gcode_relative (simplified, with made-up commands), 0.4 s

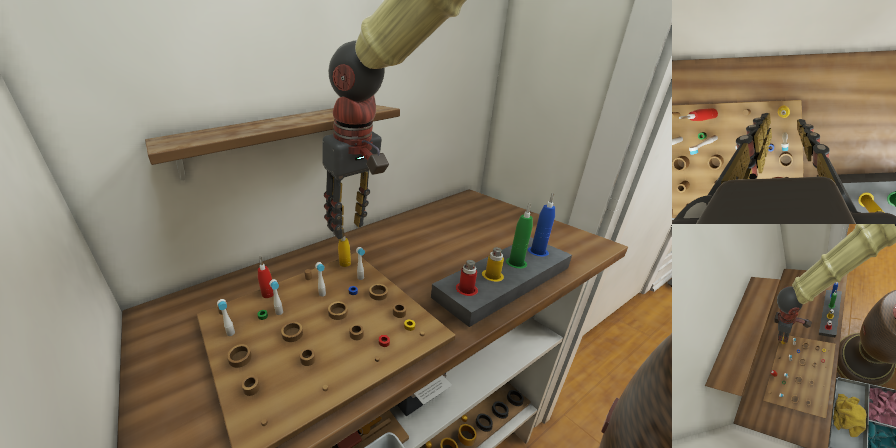R 660 136 130, 20 -4 -98, -18 -98 0, 43. Base. Camera 220 510 432, 70 -54 -47, -64 -76 -7

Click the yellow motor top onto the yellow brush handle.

G91 G1 X13.9 Y-2.3 Z-60.5
